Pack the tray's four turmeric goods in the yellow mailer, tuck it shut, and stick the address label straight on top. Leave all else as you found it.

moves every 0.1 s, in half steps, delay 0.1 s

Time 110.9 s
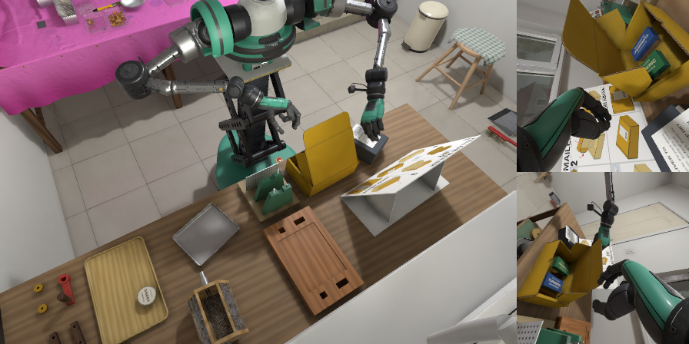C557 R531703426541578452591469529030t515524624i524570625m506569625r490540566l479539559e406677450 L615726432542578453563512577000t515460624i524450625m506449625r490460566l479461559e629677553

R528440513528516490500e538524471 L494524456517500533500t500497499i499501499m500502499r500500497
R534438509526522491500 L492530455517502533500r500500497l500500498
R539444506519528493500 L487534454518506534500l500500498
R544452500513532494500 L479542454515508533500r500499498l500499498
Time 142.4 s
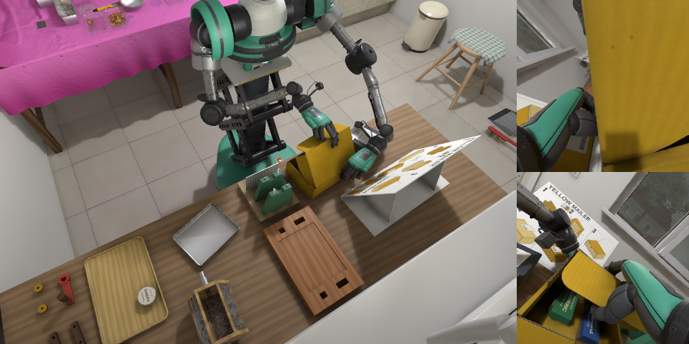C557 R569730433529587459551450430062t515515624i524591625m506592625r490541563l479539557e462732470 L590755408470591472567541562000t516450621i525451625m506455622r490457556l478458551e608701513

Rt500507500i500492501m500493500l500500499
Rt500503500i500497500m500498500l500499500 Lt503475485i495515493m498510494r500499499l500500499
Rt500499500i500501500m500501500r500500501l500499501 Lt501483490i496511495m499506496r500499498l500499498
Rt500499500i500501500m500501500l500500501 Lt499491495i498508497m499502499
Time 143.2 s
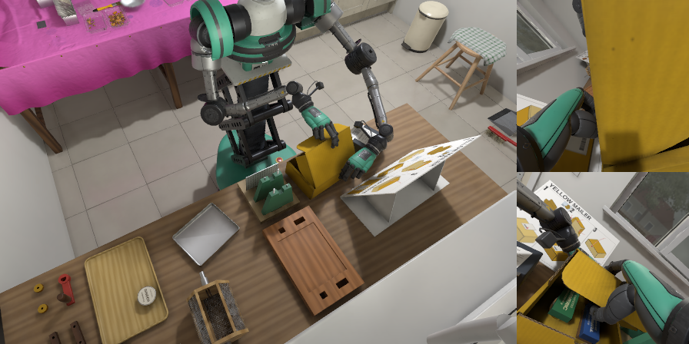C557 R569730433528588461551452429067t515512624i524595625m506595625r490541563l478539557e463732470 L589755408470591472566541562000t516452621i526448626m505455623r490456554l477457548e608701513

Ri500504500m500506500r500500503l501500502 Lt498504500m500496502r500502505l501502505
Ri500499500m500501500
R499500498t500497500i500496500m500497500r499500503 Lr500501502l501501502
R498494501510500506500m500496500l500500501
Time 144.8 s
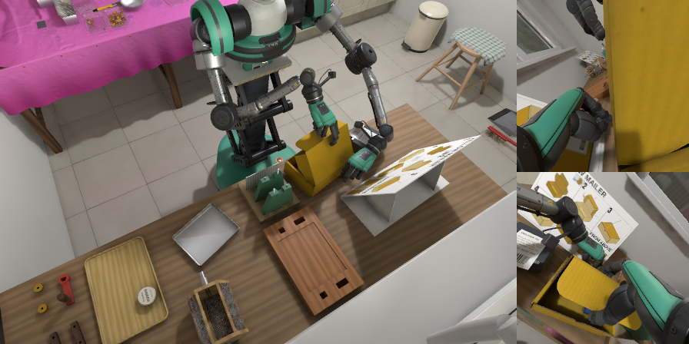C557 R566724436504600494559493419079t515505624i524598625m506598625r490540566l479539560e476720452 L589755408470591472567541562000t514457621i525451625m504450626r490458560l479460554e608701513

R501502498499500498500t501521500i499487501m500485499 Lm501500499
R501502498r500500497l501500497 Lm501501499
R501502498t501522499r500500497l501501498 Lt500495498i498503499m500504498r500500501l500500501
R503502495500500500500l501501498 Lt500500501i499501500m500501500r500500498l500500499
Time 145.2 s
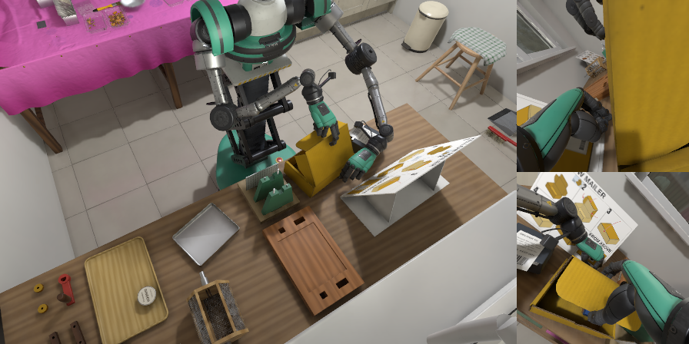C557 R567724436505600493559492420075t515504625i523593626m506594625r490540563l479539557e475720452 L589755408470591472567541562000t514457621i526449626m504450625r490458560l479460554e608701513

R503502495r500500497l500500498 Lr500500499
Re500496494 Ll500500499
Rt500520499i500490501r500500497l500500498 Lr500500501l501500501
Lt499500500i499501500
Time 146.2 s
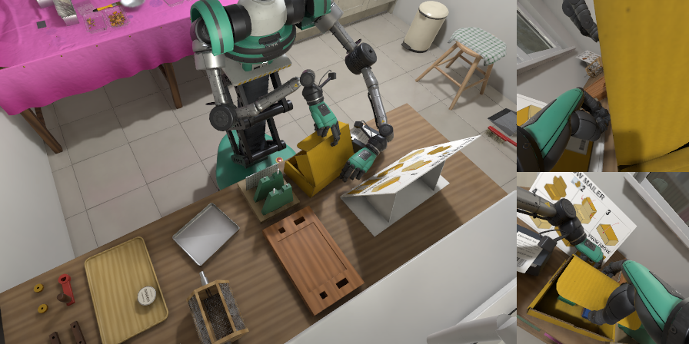C557 R567724435506600492559490420076t515503625i524595626m507595625r491540559l479541553e475719451 L589755408470591472567541562000t514457622i524450626m504450626r490458560l479460555e608701513

Rt500498500i500502500m500502500 Lt500499500i499502499
Rt500497500i500503500m500503500 Lm500502499
Lm500502499
Ri499500500
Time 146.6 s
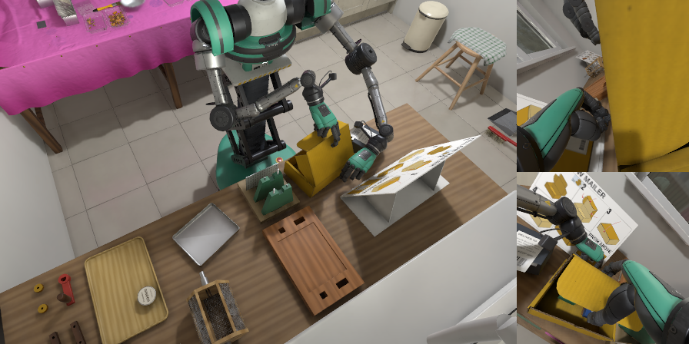C557 R567724435505600493559491420082t515501625i524598626m507598625r491540559l479540553e475719451 L589755408470591472567541562000t514456622i524450625m505450626r490458560l479460555e608701513

Rt500498500i500498500m500499500r500500502l500500502
R500498500t500497500i500498500m500499501r500499503
R495490505502494501500r500500502 L499500502t499500500
R492482508505488503500r500500502l500500502 L497500503
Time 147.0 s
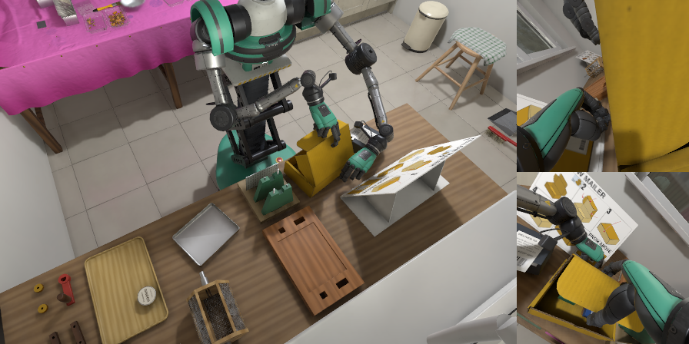C557 R567724435505600493559492420085t515498625i524597626m507598625r491540561l478540555e475719451 L589755408470591472567541562000t514456622i524450625m505450626r490458560l479460555e608701513

R492480508508490506500r500500502e507486488 L493500506
R495478505513496511500e518476483 L492498508
R499480502513500511500r499500502l500500501e522474482 L492500510
R501486502511500509500t500501500i500497500m500498500r499501503l501499503e516478483 L494500510
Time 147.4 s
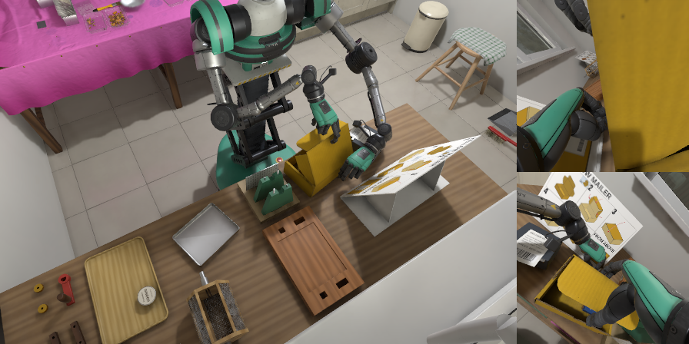C557 R566720437499600501564501423086t515497625i524597625m507598625r491540563l478540557e477716448 L588755409470591472567541562000t514456622i524450625m505450626r490458560l479460555e609701515

R502492499508500506500t500507500i500492500m500492500e508482485 L494500508
R503496497t500511500i499500500m500488500e502484485 L493498506
R503498497t500510500i500502500m500488500e498486486 L493500506
R503500495t500509500m500501500e497488488 L497500505
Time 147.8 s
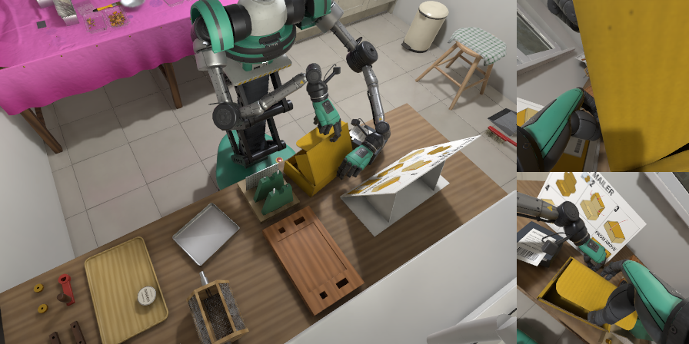C557 R566719436496600505564507423072t515505625i524594626m507590626r490540566l479539560e479712445 L587756411470591472566541562000t514456622i524450625m505450626r490458560l479460555e610702517

R503500495t500501500i500495500m499501500e498492492 L499498502m500501500
R503502495t500504500i500490500m499498499r500500498l500500498
R505502495t500504500i500490500m500494499r500500497 Lm500501499
R505500495t500499500i500499500m500499500r500500501l500500501e499488490
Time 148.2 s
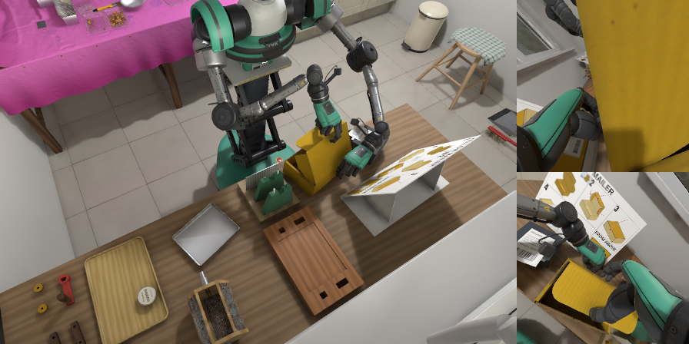C557 R567719435496600505564507423063t515510625i524589625m506588625r490540565l479539559e479710443 L587756411470591472567541562000t514456622i524450625m505450626r490458560l479460555e610702518

R505500495t500501500i500498500m500496501r500500502e496484485
R505500495i500495500m500496501r500500502e497486488
R505502495i500496500m500495500e498492494
R503500495i500496500
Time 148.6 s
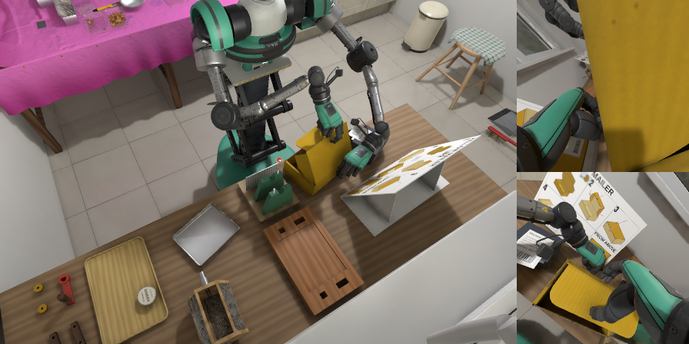C557 R568719434496600505564507423057t515512625i524584625m506583626r490540566l479539560e478708441 L587755411470591472567541562000t514456622i524450625m505449626r490458560l479460555e610702518

Rt500506499i500497500m500496499r500500499l500500499
R500500500t500514498i499493499m500493498r500500497l500500497
Rt501519497i499492499m500491498l501500497
Rt500496500i500501500m500503501r500500501l500500501
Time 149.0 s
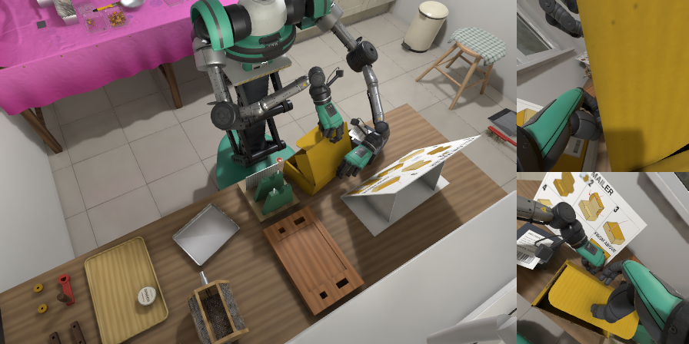C557 R568719434496600505564507423043t515519624i523579625m506577624r490540565l478539558e478707441 L587755411470591472567541562000t514456622i524450625m505449626r490458560l479460555e610702518

Rt499488501l500500502
Rt499484501m500507501
Rt500494500 Lt500501500
Rt501500500m500501500
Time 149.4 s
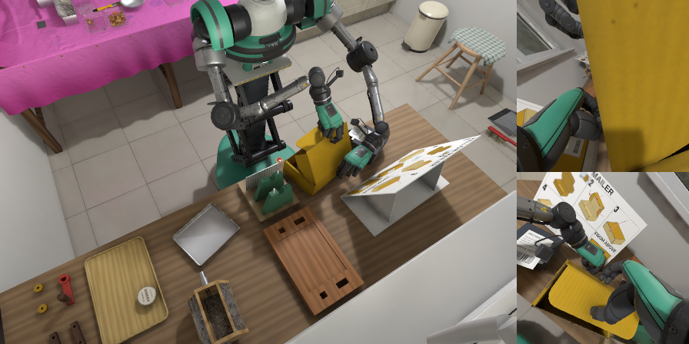C557 R568719434496600505564507423055t515511624i523581625m506581625r490540566l478539560e478707441 L587756411470591472567541562000t514456622i524450625m505449626r490458560l479460555e610702518

Rt500502500
Rt500501500i500501500
R500500500501498502500t500499500i500502500m500501500
R500502500502494501500t500499500
R500506500
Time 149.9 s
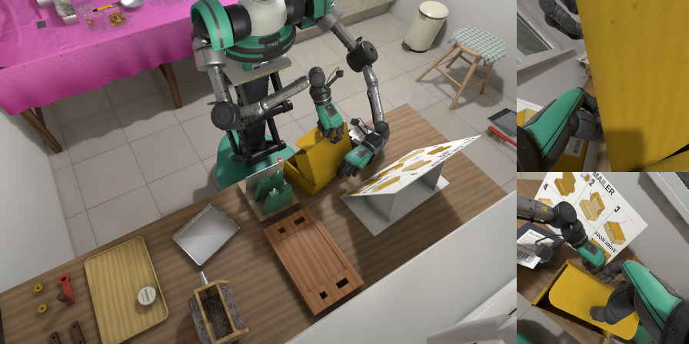C557 R568719434495600506564508424056t515511624i523582625m506582625r490540566l478539560e478707441 L587755411470591472567541562000t514457622i524450625m505450626r490458560l479460555e610702518

R500512500500498500500
R501518498498498499500
R503524497495500497500 Lt499500500
R501530498493500496500
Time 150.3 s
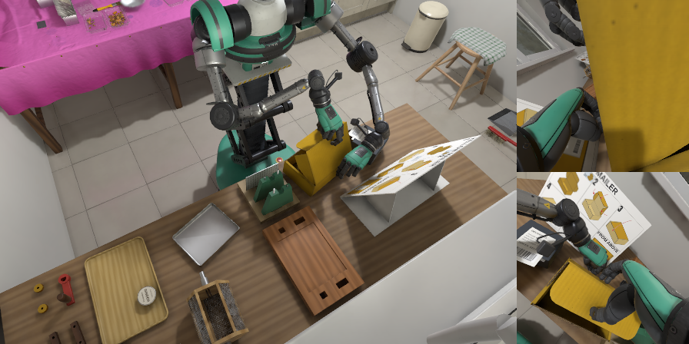C557 R568722433495600505566507425057t515511624i523583625m506583625r490540566l478539560e477708441 L587755411470591472567541562000t514457621i524450625m505450626r490458560l479460555e610702518

R500534500492500492500
R497536503489500489500
R495534505486500487500
R493538506484500486500t500503501
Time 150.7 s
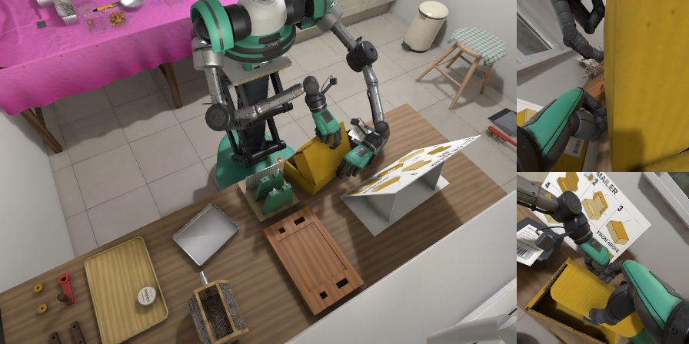C557 R568729434502600498566497425060t515508624i523583625m506583625r490540565l478539560e473711443 L587755411470591472567541562000t514457621i524450625m505450626r490458560l479460555e610702518

R491538507481500483500t500504501 L500500500
R490538509478500481500
R489536511476500480500t500505500r500500501
R487534514480500481500t500505500
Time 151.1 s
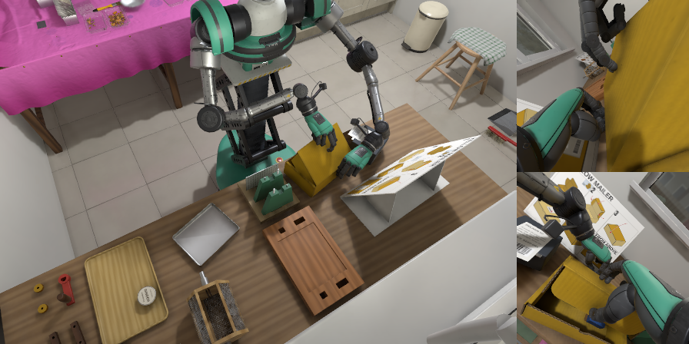C557 R567736435514598483565478427059t515509625i523583625m506583625r490540566l478539560e464716446 L587755411470591472567541562000t514457621i523450625m505450626r490458560l479460555e610702518

R487530514486500485500
R489524513497500497500t499504499
R487516514508500508500t500502499i500499500m500499500e499498496
R487512514519500517500t500504499i500495500m500494499r500500499l501500499e512492490 L510488497
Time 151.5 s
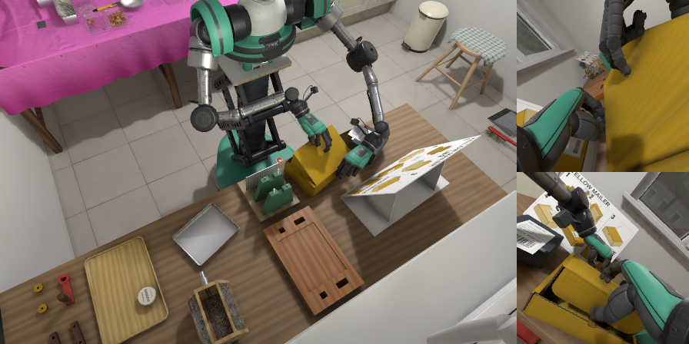C557 R565742438521595477563469429059t515511625i524585625m506586625r490540567l478539560e456720449 L586755411470591472567541562000t514457621i523450625m505450626r490458560l479460555e610702518

R487510514527500524500t501505500i500493500m500491499r500500497l501500497 L525468493
R491510513529500523500i500495500m500493499 L531452508494492502500t500502500i500499500m500500499r500501501
R492514510527500522500t500507500i500495500m500493500r500500497 L528448534487480506500t499511501i502489502m499491500r500501503l500500502
R496518507522500519500t500507500i500495500m500493500r500500497l500500498 L524448556484472511500t499519502i501484501m500483501r500502504l500501504
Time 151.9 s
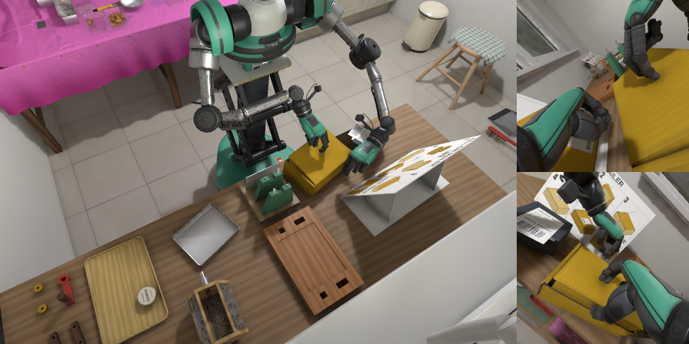C557 R562744441506600494566492425053t516514624i524581625m506583625r490540564l479539557e460718448 L591748412471590468563543564000t514457621i524449625m505449625r490459561l479460555e613700520

R497518505514500515500t500503500i500499500m500498500r500500497l500500498 L519450563483470513500t500519502i500487500m500481501l500501504
R497516505508500508500t500494500i500503500m500503500r500500502l500500502 L515458562482470511500i499488499m501488500r500500502
Ri500505500r500501504 L510464559484470511500r500500502
Ri500504500 L508472558486468510500
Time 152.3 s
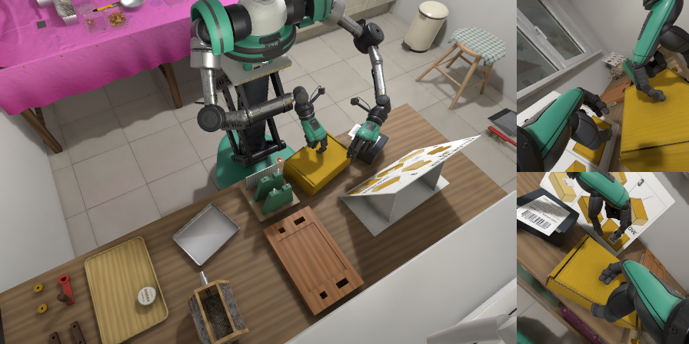C557 R561747442497600504566505425050t515515624i524581625m506581625r490540563l479539557e463718448 L596738425474583450545556570031t514477623i524433626m505430626r490460565l479461559e621699544

Ri500504500r500500502l500500502 L509482554488466508500r500500501
L508490550489464505500t501500501m501500500
Rt500499500 L505496546493464504500t501499501
Ri500504500m500500501 L502502545495464504500
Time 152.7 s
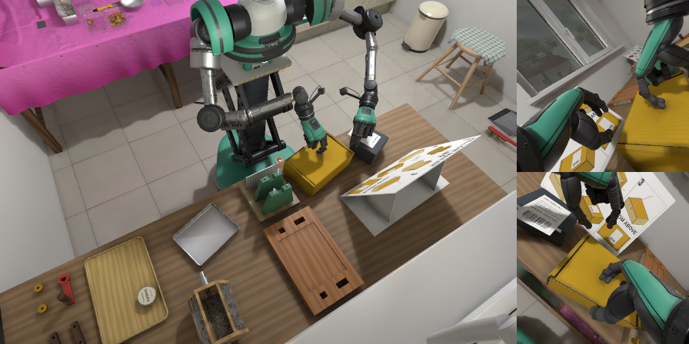C557 R561747442497600504566505425056t515512624i523582625m506583625r490540566l479539559e463718448 L598734436485577438523564573033t514478624i524430626m506430626r490460566l479461559e622695562

L501508541497464503500
L500512539499462502500
L500514537499462502500
L500516537500462500500
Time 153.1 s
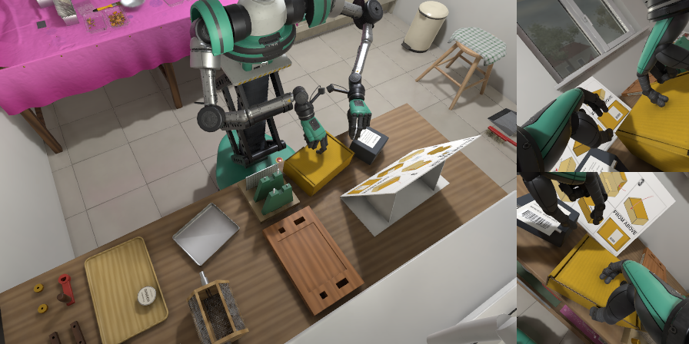C557 R561747442497600504566505425057t515511624i524585625m506582625r490540566l479539559e463718448 L598735445501575434501566575032t515477624i524430626m506430626r490460566l479461559e622689571

L499518535500462500500
Ri501500500m500501500 L501518533500464500500
L498518532500464500500
Ri500499500m500502500 L499518534502462499500e488530495
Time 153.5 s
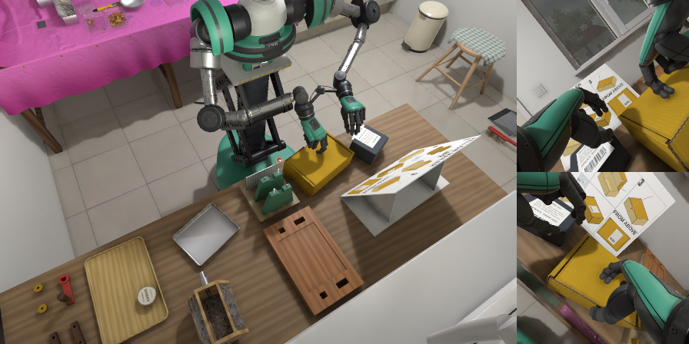C557 R561747442497600504566505425057t515511624i524585625m506582625r490540566l479539559e463718448 L599739453518574436480567572032t515477624i524430626m506430626r490460566l479461559e621691574

L499518534502462499500e485534492
Ri500498501 L501518533500462500500e481540493
L498518532500462500500
Rm499501501 L500518531500462500500
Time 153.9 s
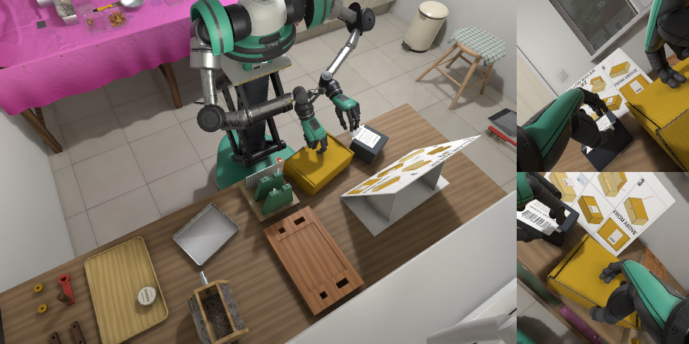C557 R561747442497600504566505425058t515511624i524584626m506583625r490540566l479539559e463718448 L599743461535575444460566563032t515477624i524430626m506430626r490460566l479461559e618698573

R499502498i500498500 L500518531500462500500
Rm500499500 L499516527502468499500
Ri500498500 L500512521502476499500
Ri500498500 L499508513500484500500
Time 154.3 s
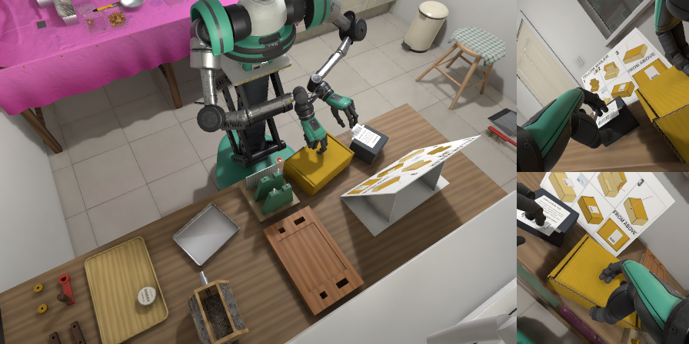C557 R561747442497600504566505425057t515511624i524583626m506583625r490540566l479539559e463718448 L599747467548575455446566552032t515477624i524430626m506430626r490460566l479461559e612708571

hold
Rm500499500
Ri500498499
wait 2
R500480500i500501500 L510504491500496500500
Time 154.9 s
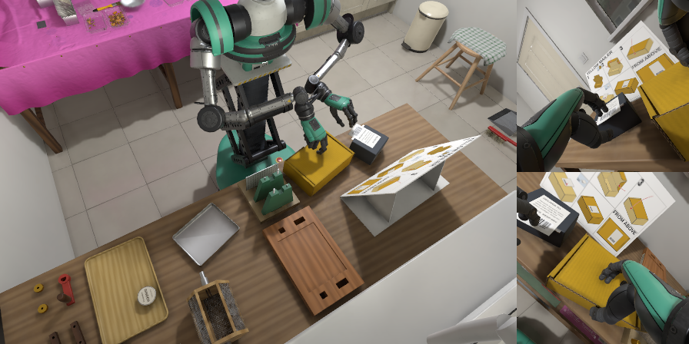C557 R561747442497600504566505425056t515511624i524581625m506583625r490540566l479539559e463718448 L599747469550575457443566549032t515477624i524430626m506430626r490460566l479461559e610711571

R499458498500498500500t500503500i500497500m500497500 L520510484500494500500
R499454488495486497500t500505500i500495500m500495500 L525508479500496500500
R496466478490474494500t500505500m500495500 L528504480500498500500
R494480472489466491500t500505500i500495500m500495500 L524500481
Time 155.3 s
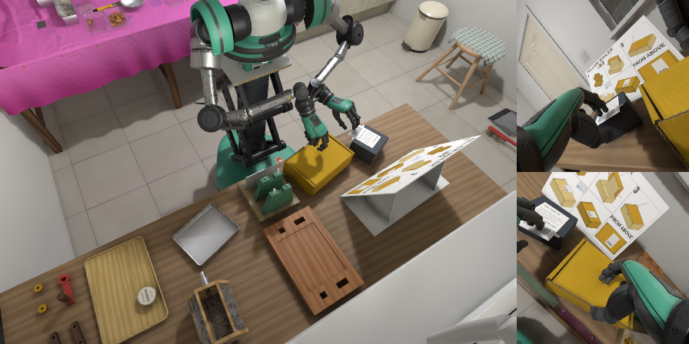C557 R561741441497600502569504428052t515513624i524579625m506581625r490540566l479539559e463717446 L603749466551575458442566547032t515477624i524430626m506430626r490460566l479461559e609712569

R494492472489464491500t500504500i500496500m500495500 L517498485t500497500i500504500m500503500
R493498473489464491500t500504500i500496500m500495500 L510498491t500495500i500506500m500506500
R493498473489466491500t500504500i500496500m500495500 Lt500495500i500506500
R493498473489466491500t500504500i500496500m500495500e455476488 Lt500495500i500506500m500506500
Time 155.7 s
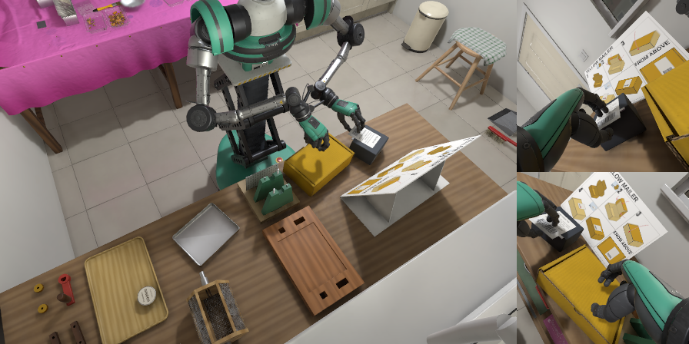C557 R560738435504600494586493449040t515518624i524573625m506574625r490540566l479539559e454713443 L607749462552575458442566547027t515475624i524433626m506433626r490460566l479461559e610712568

R494498472489466491500t500504500i500496500m500495500 Lt500496500i500506500m500506500
R494498471489466491500t500504500i500496500m500495500 Lt500496500i500506500m500506500
R492498471489464491500t499504500i500497500m500495500 Lt500496500i500507500m500506500
R493498473489464491500t499504500i500497500m500495500 Lt500495500i500507500m500506500
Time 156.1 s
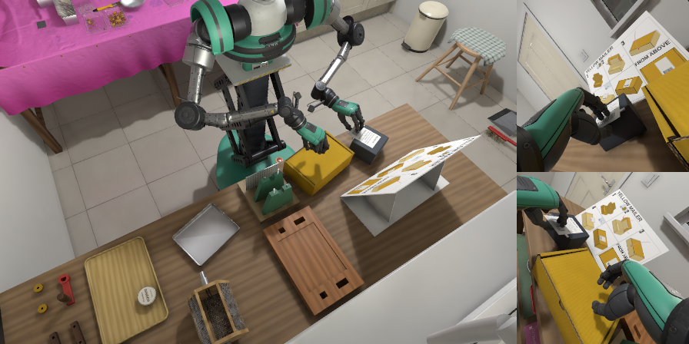C557 R559738429513598488595484473030t516523624i524569625m506568625r490540566l479539559e446708440 L607749462552575458442566547014t515469624i524440626m506440626r490460566l479461559e610712568

R493498473489466491500t500504500i500497500m500495500 Lt500495500i500507500m500506500
R494500472490466492500t500505500i500496501m500495500 Lt500494500i500502499m500501499
R494500471488464493500t500505500m500495500 Lt500495499i499504499m500504498
R494500471489464491500t500505500i500496500m500495500 Lt501491497i498506497m499506497r500499498l500500499
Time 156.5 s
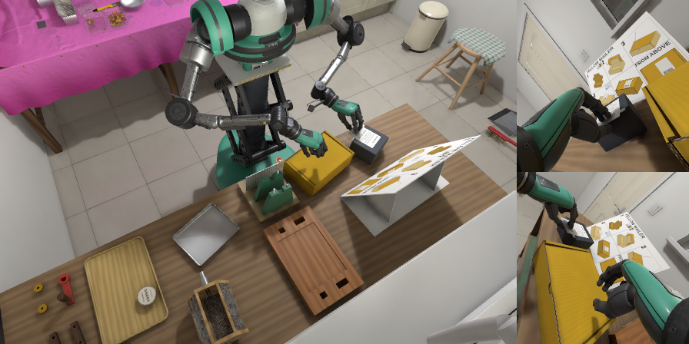C557 R558737423523596485597476500021t515527624i524565625m506562625r490540566l479539559e440703438 L607748463552575458442566547008t515467625i525445627m507443627r490460566l479461559e610712568

R494498471489464491500t500505500i500493500m500495500 Lr500500497l500500498
R492498471489466491500t500505500m500495500 Ll500500497
R494498471489466491500t500505500i500494500m500495500 Lt501494498r500500497
R494498472487464491500t500505500i500493500m500495500 Ll500499498
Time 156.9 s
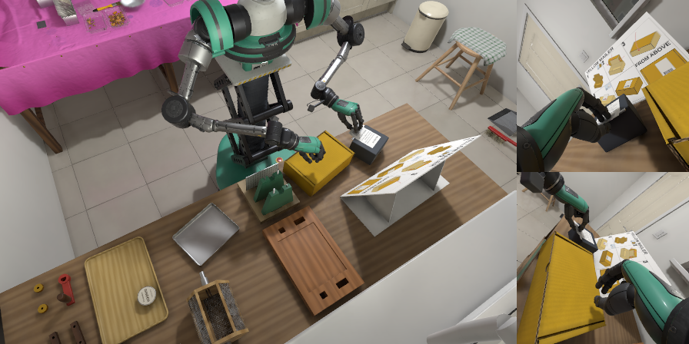C557 R557737416534593484592471527008t515534624i524558626m506556625r490540566l479539559e438699437 L607748462552575458442567547005t514464624i524446626m506444626r490460564l478461557e610712568

R494500472487464491500t500505500i500493500 Li499506498m500506497r500499498
R494500472489464491500t500505500 Lt501493498r500499498l501499498
R494500472490464492500t500505500i499497499 Lt501492498i499507498m500507497r500499498
R494498471488464493500t500504499i499497499m500498499 Lt501491497r500499498l500499498
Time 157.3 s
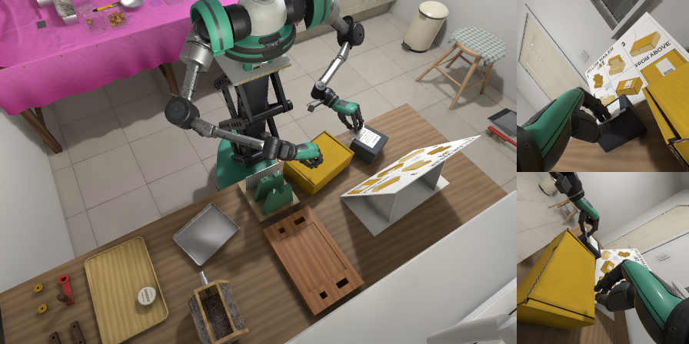C557 R556737410544589487579468552000t515539625i524551626m506551626r490540566l479539559e442701436 L607748462552574458442567547004t515464624i524446626m506444626r490459561l478460555e610712568

R496498470487464491500t500507497i499497498m500496498r500500498l500500499 Lt501490497i498508497m500508496r500499498l500499498
R496500470489464491500r500500497l501500497 Lt501489497m499508496r500499498
R494500471490466492500t500503499i499498499m500498499 Lt501490497i497509497r500499498l500500498
R496500476490474494500r500500497 Lr499499498
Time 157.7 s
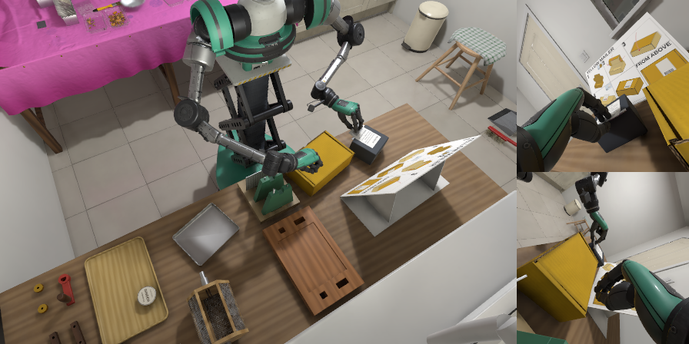C557 R555736404553584493560469574000t515542624i524550625m506550625r490540564l479539558e450702435 L607748462552574458442567546002t515462623i524446626m507444626r490458559l478458553e610712568

R497500482493480496500l500501498 Li498509496m500508496
R500500492r500501498 Lr500499498
hold
hold
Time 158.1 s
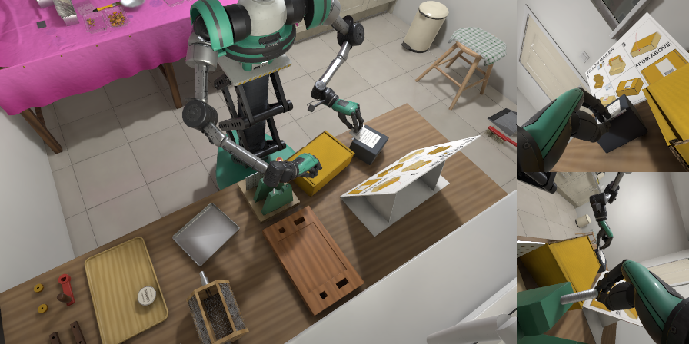C557 R554736400557582497547471583000t515541624i523550625m507550625r490540562l479540555e456700433 L607748462552574458442567546001t515462623i524447626m507445625r490457557l478459551e610712568

hold
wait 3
R501502498
hold
hold
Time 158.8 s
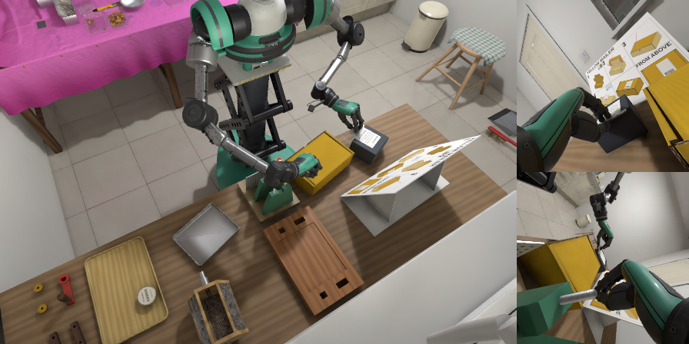C557 R554737400557582497547471583000t515541624i523550625m507550625r490541561l479540555e457700433 L607748462552574458442567546001t515462623i524447625m507445625r490457556l478459551e610712568

hold
R500500500501504504500 L503490497
R500502500503512510500 L508470492e513488494
R502500499502518516500 L513452488500500500500e518482491
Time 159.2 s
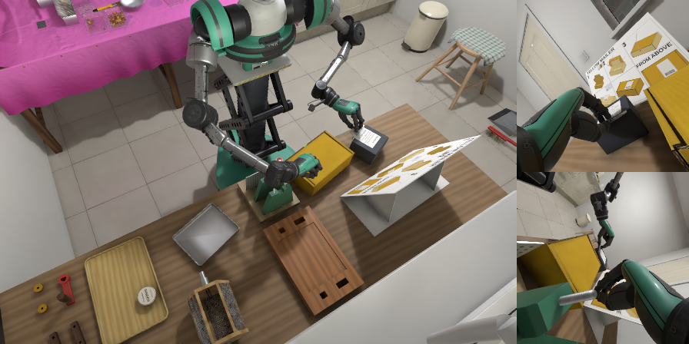C557 R554737400555584496549471582000t515541624i523550625m507550625r490541561l479540555e457700433 L608746462552575458442567547000t515461623i524448625m507448624r490457556l478459551e610712568

R502498501503520520500 L515442487t501492497m499503499
R502494501504522522500 L515438487499500498500
R502494501503522520500 L513436488
R501496502502518516500e492484492 L511426489498500499500
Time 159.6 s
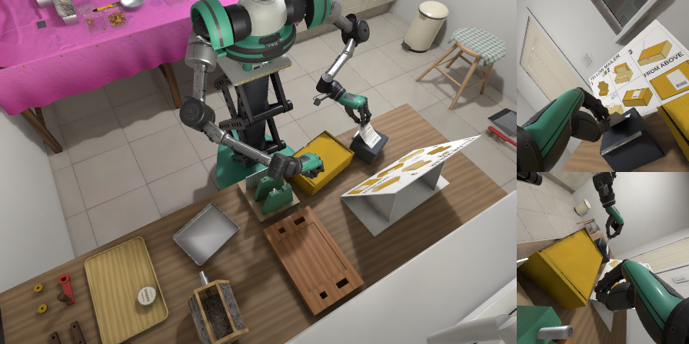C557 R555737400541591491565478573000t515541624i523550625m507550625r490541561l479540555e454698432 L611734459552574458442567547000t515460623i523450624m506448624r490457556l478459551e614708566

R501498502501512510500 L505418488
R500498500502506506500 L479430477499502498500
L449450464497506497500e486530448
R500500500 L427476454496508495500e471544433
